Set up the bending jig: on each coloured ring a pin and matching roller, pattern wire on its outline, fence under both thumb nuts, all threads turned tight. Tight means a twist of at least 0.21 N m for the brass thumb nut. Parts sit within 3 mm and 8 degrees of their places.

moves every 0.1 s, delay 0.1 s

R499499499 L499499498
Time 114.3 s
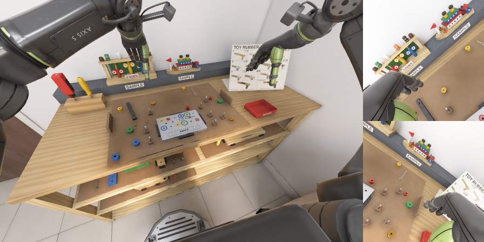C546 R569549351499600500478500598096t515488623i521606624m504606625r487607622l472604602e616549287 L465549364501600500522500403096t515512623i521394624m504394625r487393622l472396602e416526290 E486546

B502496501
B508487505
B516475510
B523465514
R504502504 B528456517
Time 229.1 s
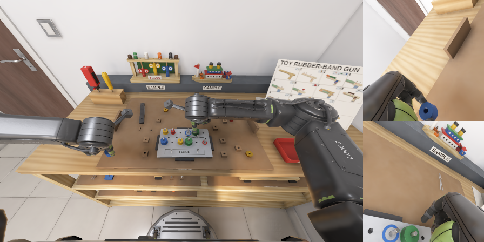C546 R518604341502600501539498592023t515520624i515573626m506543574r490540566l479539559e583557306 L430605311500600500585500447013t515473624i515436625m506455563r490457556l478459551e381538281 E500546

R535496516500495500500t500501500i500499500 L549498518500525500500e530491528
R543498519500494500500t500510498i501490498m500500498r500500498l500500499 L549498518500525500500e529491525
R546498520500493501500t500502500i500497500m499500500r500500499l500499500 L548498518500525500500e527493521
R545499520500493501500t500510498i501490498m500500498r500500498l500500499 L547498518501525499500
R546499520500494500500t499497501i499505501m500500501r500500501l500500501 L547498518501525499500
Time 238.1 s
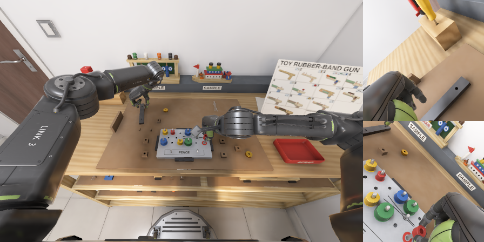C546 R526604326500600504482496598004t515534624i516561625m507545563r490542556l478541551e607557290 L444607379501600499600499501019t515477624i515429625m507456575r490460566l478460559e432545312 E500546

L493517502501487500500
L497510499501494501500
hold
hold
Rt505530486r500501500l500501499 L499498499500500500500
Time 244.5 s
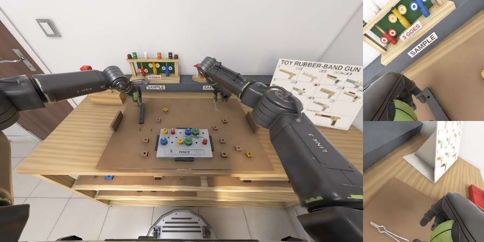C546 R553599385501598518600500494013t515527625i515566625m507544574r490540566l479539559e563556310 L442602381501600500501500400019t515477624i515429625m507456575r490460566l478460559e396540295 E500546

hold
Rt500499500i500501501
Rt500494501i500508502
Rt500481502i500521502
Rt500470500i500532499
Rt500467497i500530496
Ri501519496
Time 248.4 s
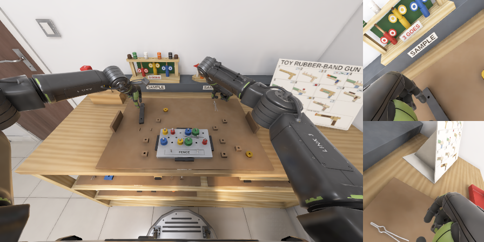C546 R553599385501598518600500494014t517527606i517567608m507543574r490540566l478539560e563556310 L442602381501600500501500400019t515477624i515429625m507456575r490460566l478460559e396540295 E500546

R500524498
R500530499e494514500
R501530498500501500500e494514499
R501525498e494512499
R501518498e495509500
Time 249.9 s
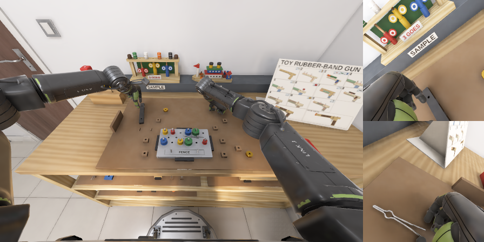C546 R554621386502598517600500491014t517527606i517568608m507543574r490540566l478539560e559566310 L442602381501600500501500400019t515477624i515429625m507456575r490460566l478460559e396540296 E500546

hold
Rt500504501i500495501
hold
Ri500495500
Ri501495500
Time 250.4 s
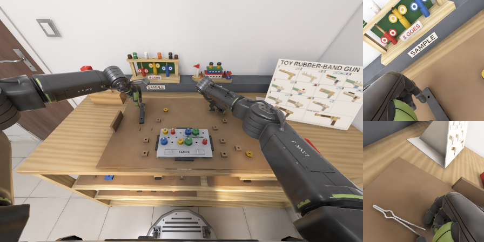C546 R554621386501598518600500491012t517527606i517565608m507543574r490540566l478539560e559567310 L442602381501600500501500400019t515477624i515429625m507456575r490460566l478460559e396540296 E500546

Ri501495500
Rt500499500i500495500
Rt500498500i500495500
Ri500495500
R501505498500500500500i500495500
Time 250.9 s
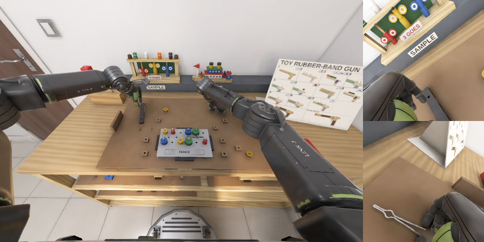C546 R554621386501598518600500491009t517527606i518560608m507543574r490540566l478539560e559567310 L442602381501600500501500400019t515477624i515429625m507456575r490460566l478460559e396540296 E500546

hold
Ri500495500
hold
Ri500498500
Rt500502500i500498499l501500499
Rt501504499i501497498m500500497r500500497l501500497
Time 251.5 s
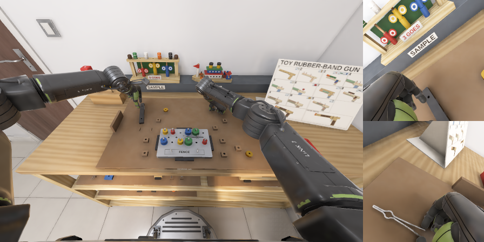C546 R554621386501598518600500491008t517527606i519556608m507543574r490540566l478539560e559567310 L442602381501600500501500400019t515477624i515429625m507456575r490460566l478460559e396540296 E500546

hold
Rt500503500m500500497r500500497
Ri500497499m500500497r500500497l500500498
hold
Rm500500497r500500497l500500498
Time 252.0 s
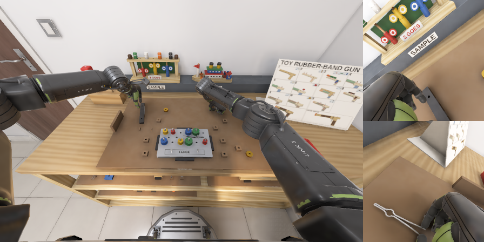C546 R553621386501598518600500491005t518530605i519556607m507543570r490540562l479539556e559567310 L442602381501600500501500400019t515477624i515429625m507456575r490460566l478460559e396540296 E500546

Rm500500497r500500497l501501498
R503504498
R503502498m500500497r500501498l500501498
R504500498
R504497498
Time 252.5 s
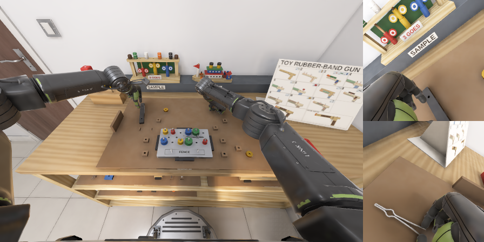C546 R553621386501598518600501491004t517530606i519556607m507543566r490540559l479540553e559567310 L442602381501600500501500400019t515477624i515429625m507456575r490460566l478460559e396540296 E500546

R503494498m500501499r499502499l500501499
R501490499 L501498498
R500484499500494500500
R500479498499482500500
R500478497499472500500
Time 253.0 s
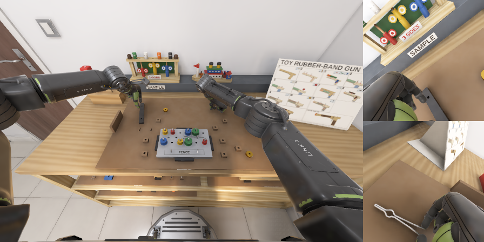C546 R553617386501598517600500495005t517530606i519556607m507544564r490542557l478542552e562565310 L442602380501600500501500400019t515477624i515429625m507456575r490460566l478460559e396540295 E500546

R499479495499468501500e540489493
R496482493499468501500e537486491
R493483492499468500500e532488490
R490487489499468499500
R489489488499467500500
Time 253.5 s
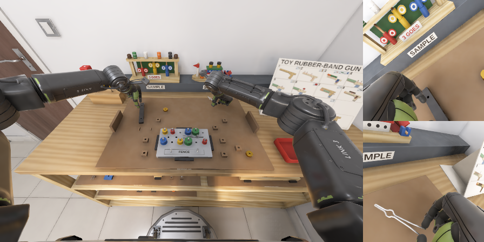C546 R551607383492599513587500550005t517530606i519556607m507544564r490542557l478542552e583558305 L442601380500600500501500400019t515477624i515429625m507456575r490460566l478460559e396539295 E500546

R489494487499468500500
R488495487499468499500
R488497486499468499500
R488499486500468499500e516499490
R487499486500468499500
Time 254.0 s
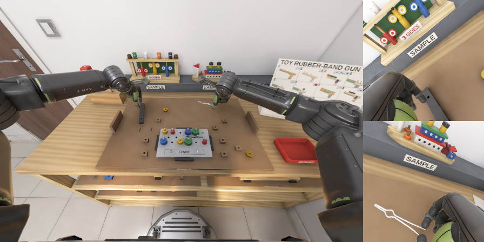C546 R544604376489599505540500591005t517530606i519556607m507544564r490542557l478542552e596558298 L442601381501600500501500400019t515477624i515429625m507456575r490460566l478460559e396540296 E500546

R487499486500468499500
R488500486500468499500
R487499486500468499500
R487498486500468499500
R487499486500468499500
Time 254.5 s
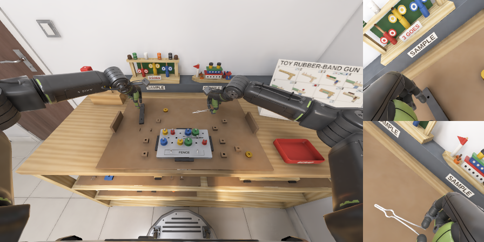C546 R536605368490600498480500598005t517530606i519556607m507544564r490542557l478542552e602559293 L442602381500600500501500400019t515477624i515429625m507456575r490460566l478460559e396540296 E500546

R487499486501467499500
R487499485501467499500
R487499485501467499500
R486500485501468499500e490502508
R486500485501468499500e488502509
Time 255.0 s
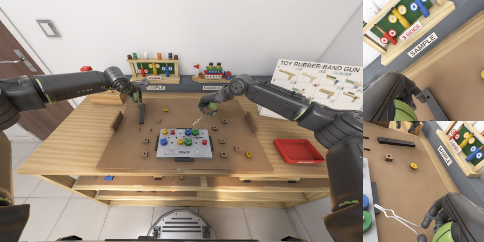C546 R529605361495600494426500568005t517530606i519556607m507544564r490542557l478542552e602562294 L442602381500600500501500400019t515477624i515429625m507456575r490460566l478460559e396540296 E500546

R487499485501468499500e485506510
R487498485501468499500
R487500485502467500500
R486500485502467500500
R486499485501468500500
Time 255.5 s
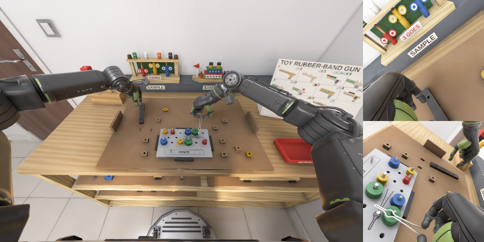C546 R522604353500600495401501513005t517530606i519556607m507544564r490542557l478542552e594563299 L442602381500600500501500400019t515477624i515429625m507456575r490460566l478460559e396540296 E500546

R487499485501468500500
R487499484502468500500
R487499484502468500500e473497512
R487499485501468501500e472495511
R487499485501468501500
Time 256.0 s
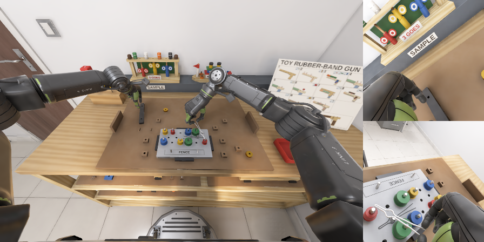C546 R514604345502600499412501452005t517530606i519556607m507544564r490542557l478542552e581564305 L442602380500600500501500400019t515477624i515429625m507456575r490460566l478460559e396540296 E500546

R487499485501468501500
R487500485501468501500
R487501485501468501500e470496506
R488503484501467501500e471490506
R488505485501467501500e471487505
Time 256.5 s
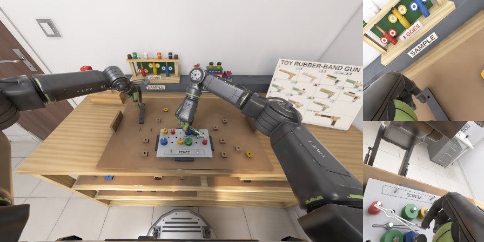C546 R507605338500600501456501410005t517530606i519556607m507544564r490542557l478542552e566563309 L442602380501600500501500400019t515477624i515429625m507456575r490460566l478460559e396540295 E500546

R491509488500473501500e476489503
R496511493500481501500e482498502
R500510497500489501500
hold
hold
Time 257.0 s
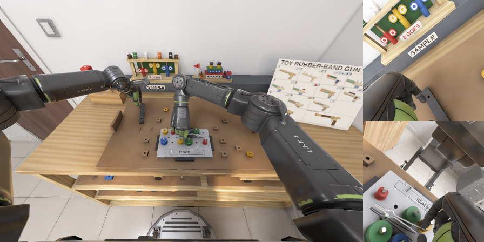C546 R502610333498600501499501400005t517530606i519556607m507544564r490542557l478542552e556560311 L442602381501600500501500400019t515477624i515429625m507456575r490460566l478460559e396540296 E500546

hold
hold
R500499499501499498500
R500499499501499495500e489492501
R501499500500499495500
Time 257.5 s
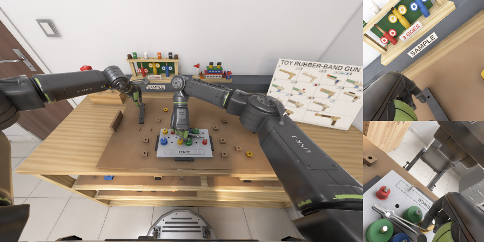C546 R502610333500600501500501400005t517530606i519556607m507544564r490542557l478542552e555560311 L442602381501600500501500400019t515477624i515429625m507456575r490460566l478460559e396540296 E500546

R501498500500499495500
Re492495500
hold
hold
hold
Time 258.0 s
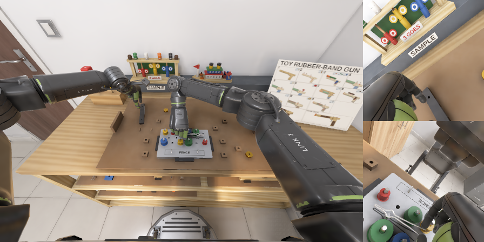C546 R503611333506600501501501400005t517530606i519556607m507544564r490542557l478542552e552557311 L442602381501600500501500400019t515477624i515429625m507456575r490460566l478460559e396540296 E500546

R501501499
R501502499
R501502499
R501501499
R501501499
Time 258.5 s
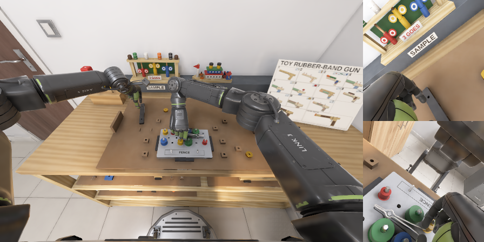C546 R503612334506600501501501400005t517530606i519556607m507544564r490542557l478542552e551558311 L442602380501600500501500400019t515477624i515429625m507456575r490460566l478460559e396540296 E500546

R501502499
R501502499
R501502499
hold
hold
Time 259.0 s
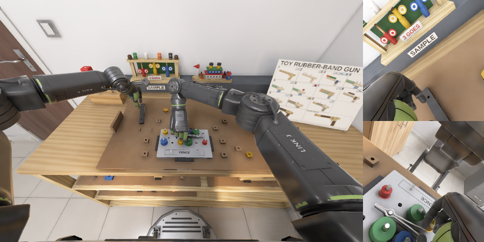C546 R503613334506600501501501400005t517530606i519556607m507544564r490542557l478542552e551559311 L442602381501600500501500400019t515477624i515429625m507456575r490460566l478460559e396540296 E500546

hold
R501497498
R501494499
R502493499
R501494499
R501496499
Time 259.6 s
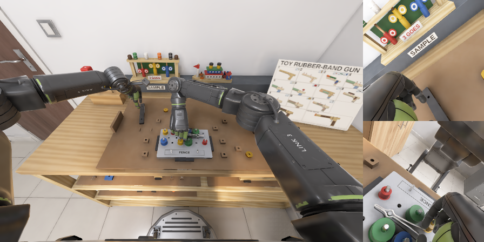C546 R503612334506600501501501400005t517530606i519556607m507544564r490542557l478542552e552558311 L442602381501600500501500400019t515477624i515429625m507456575r490460566l478460559e396540296 E500546

hold
hold
R501499498499500499500
R501500498499500498500
R500501498
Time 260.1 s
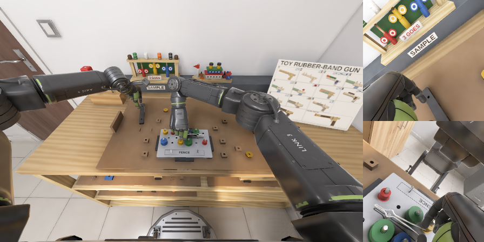C546 R503611333507600500501500400005t517530606i519556607m507544564r490542557l478542552e551558311 L442602381501600500501500400019t515477624i515429625m507456575r490460566l478460559e396540296 E500546

R501501499
R501501499
R501502499
R501503499
R501503499
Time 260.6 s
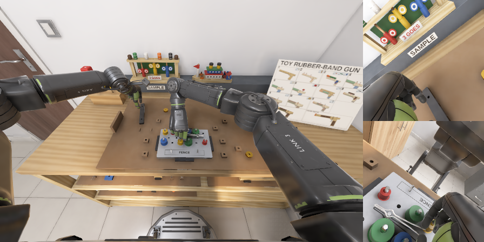C546 R503613333507600500501500400005t517530606i519556607m507544564r490542557l478542552e550558311 L442602381501600500501500400019t515477624i515429625m507456575r490460566l478460559e396540296 E500546

hold
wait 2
R501500499
L501499499500498501500
R501501499 L500501499500488501500
Ri500498500 L500503499500477500500
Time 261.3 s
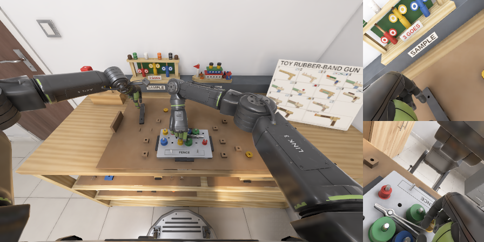C546 R503614334508600500501500400005t517530606i519556607m507544564r490542557l478542552e550559311 L442602381500600500502500400019t515477624i515429625m507456575r490460566l478460559e396540296 E500546

R502500499t500501500i500499500 L500504499500472500500
Rt500499500i500501500 L500505499500470500500
Rt500496501i500503499 L500505499500470501500
R501497498500501500500t500495501i500504499 L501504499500470501500
R501489499500510500500t500499500i499507500m500499503r500500502l500499502 L501504499501470500500
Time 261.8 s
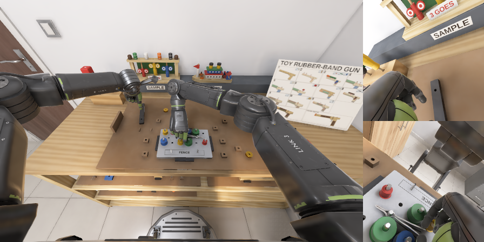C546 R503614334508600500501500400006t517529606i519557608m507544564r490542557l478542552e550559311 L441606380500600499551499414019t515477624i515429625m507456575r490460566l478460559e405540302 E500546

R502480499500521501500t500503499m500500506r500498503l500500503 L501505499501470500500
R504476499500528501500m500499507r501497504l500498505e529489499 L501505499500471500500
R506475499500532501500t500502500m499500506r501498504l500500503e533488499 L502504499500471500500
R508475498500533501500m499500504r500499503e537490496 L501504498500471501500
R510476498500534501500m500500503l501500502e541489493 L501504499500471501500
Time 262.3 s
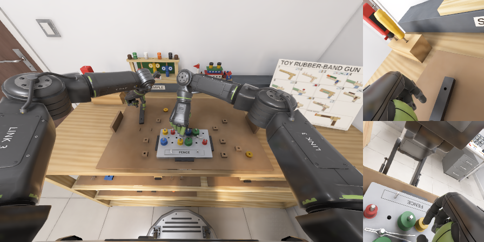C546 R504604333506600498462500408009t517530606i518564608m507543571r490540562l478540556e562555310 L441609380501600500590499456019t515477624i515429625m507456575r490460566l478460559e419543308 E500546

R514479497501534501500m500500502r500501503l501499503 L501505499500471500500
R518483496500534500500r500500502 L500505498500472500500
R521487495500534500500r500500502 L500504499500475500500
R523492494501533501500r500500501 L501506499500479500500
R525496494501533501500e545492474 L500503498500487500500
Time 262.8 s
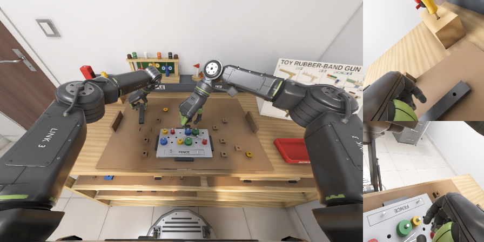C546 R511594331503600495414501449009t517530607i518564608m506543574r490540565l479540559e587549303 L441611380501600500600499508019t515477624i515429625m507456575r490460566l478460559e436551312 E500546

R525498494500534500500 L499500498
R524498493500534500500
R523498493501533500500
R523499494501533500500
R523499494500533500500e525492470
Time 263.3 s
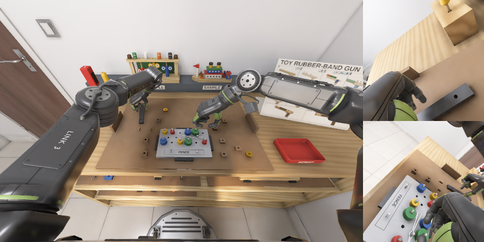C546 R525593328500600496401500512009t517530607i518564608m506543574r490540566l479540559e609546286 L441613381501600500598499519019t515477624i515429625m507456575r490460566l478460559e442554313 E500546

R524498493500534500500e521489470
R523498493500533500500
R523498493500533500500
R523499493500533499500
R523499494500534499500
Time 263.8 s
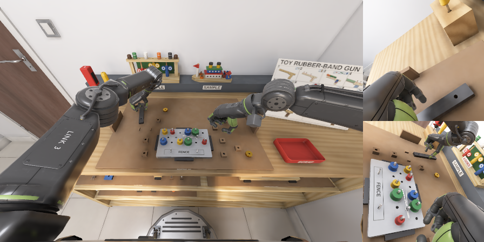C546 R538593325497600498427500568009t517530607i518564608m506543574r490540566l479540559e621542270 L441613381501600500598499519019t515477624i515429625m507456575r490460566l478460559e442554313 E500546

R522498494500534499500
R522498494500534499500
R522499493500534499500
R522499493500534499500e501496499
R522498492500534499500e499493502
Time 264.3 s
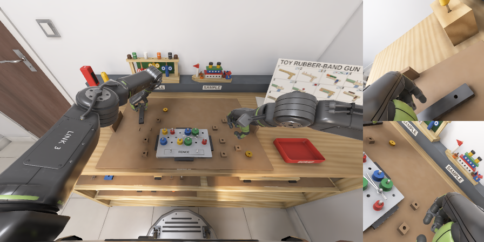C546 R551593322498600500483500599009t517530607i518564608m506543574r490540566l479540559e624543263 L441613381501600500598499519019t515477624i515429625m507456575r490460566l478460559e442554313 E500546

R522499491500534499500
R521500491499534499500
R520499490499534499500
R520500488499534499500
R520503486499534499500e493494511
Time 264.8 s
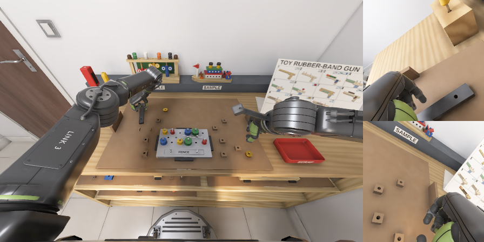C546 R563594317499600501546500589009t517530607i518564608m506543574r490540566l479540559e623541265 L441613381501600500598499519019t515477624i515429625m507456575r490460566l478460559e442554313 E500546

R518506486499532499500
R511509490498525499500
R505512494498516500500
R501507497499508500500
hold
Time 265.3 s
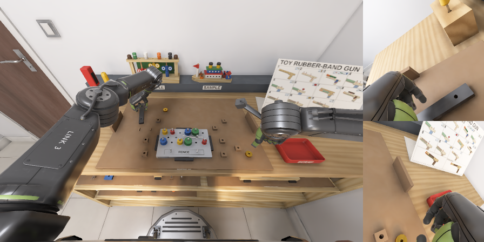C546 R572598312500600500584500555009t517530607i518564608m506543574r490540566l479540559e620541270 L441613381501600500598499519019t515477624i515429625m507456575r490460566l478460559e442554313 E500546

R499499499
hold
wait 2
R498499499
R497499500 L498499498
hold
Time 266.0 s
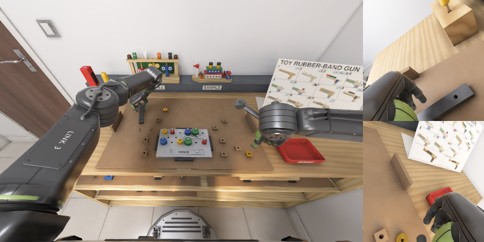C546 R572598312500600500585500553009t517530607i518564608m506543574r490540566l479540559e620541271 L441613381501600500598499519019t515477624i515429625m507456575r490460566l478460559e442554313 E500546

hold
hold
L499505498
L499511498501500500500
L499512499
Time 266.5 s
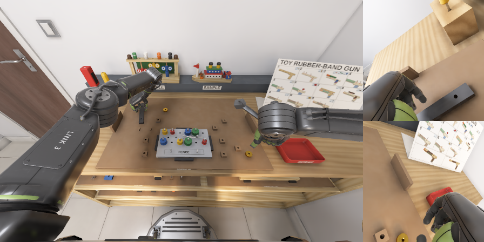C546 R571598312500600500585500553009t517530607i518564608m506543574r490540566l479540559e620541271 L441615381501600500598499519019t515477624i515429625m507456575r490460566l478460559e442554313 E500546

L498508499
L499504498
hold
hold
Lt500496500i500504500
hold
